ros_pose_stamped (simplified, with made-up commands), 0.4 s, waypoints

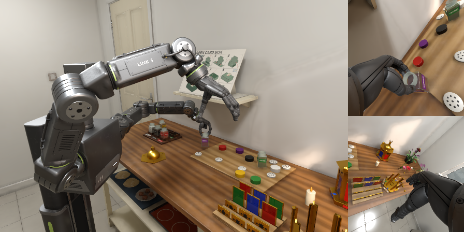R 568 -107 1299, 0 0 -100, 100 0 0, 81, tips 13 -10 103, 18 89 104, 3 90 105, -11 90 102, -24 88 86. L 464 570 977, 0 0 -100, -85 -53 0, 30, tips 13 -16 105, 20 -58 105, 6 -57 104, -8 -35 48, -18 -34 43. Base. Camera 597 -741 1491, -23 93 -29, 97 22 -5
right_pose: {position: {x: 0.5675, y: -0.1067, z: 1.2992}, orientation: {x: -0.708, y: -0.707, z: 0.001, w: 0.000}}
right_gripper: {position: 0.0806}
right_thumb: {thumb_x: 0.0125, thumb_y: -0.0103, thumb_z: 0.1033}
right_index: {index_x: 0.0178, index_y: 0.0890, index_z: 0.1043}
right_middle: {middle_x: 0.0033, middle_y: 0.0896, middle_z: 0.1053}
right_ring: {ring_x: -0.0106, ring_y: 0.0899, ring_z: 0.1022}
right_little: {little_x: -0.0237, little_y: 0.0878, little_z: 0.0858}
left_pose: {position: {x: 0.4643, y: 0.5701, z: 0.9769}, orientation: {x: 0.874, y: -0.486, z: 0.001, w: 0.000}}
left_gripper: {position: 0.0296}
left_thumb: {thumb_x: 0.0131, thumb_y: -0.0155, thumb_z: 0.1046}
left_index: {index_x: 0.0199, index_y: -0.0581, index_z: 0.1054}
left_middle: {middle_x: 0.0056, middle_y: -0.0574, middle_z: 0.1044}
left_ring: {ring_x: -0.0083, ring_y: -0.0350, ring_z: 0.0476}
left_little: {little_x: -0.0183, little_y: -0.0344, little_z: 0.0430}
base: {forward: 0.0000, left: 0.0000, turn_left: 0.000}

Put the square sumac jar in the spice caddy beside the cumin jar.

right_pose: {position: {x: 0.5675, y: -0.1070, z: 1.2992}, orientation: {x: -0.708, y: -0.707, z: 0.000, w: 0.000}}
left_pose: {position: {x: 0.3759, y: 0.6421, z: 0.9769}, orientation: {x: 0.927, y: -0.374, z: 0.000, w: 0.001}}
left_gripper: {position: 0.0146}
left_thumb: {thumb_x: 0.0155, thumb_y: -0.0316, thumb_z: 0.1015}
left_index: {index_x: 0.0185, index_y: -0.0474, index_z: 0.1025}
left_middle: {middle_x: 0.0054, middle_y: -0.0519, middle_z: 0.1025}
left_ring: {ring_x: -0.0084, ring_y: -0.0347, ring_z: 0.0479}
left_little: {little_x: -0.0179, little_y: -0.0343, little_z: 0.0431}
base: {forward: -0.0002, left: 0.0003, turn_left: -0.001}
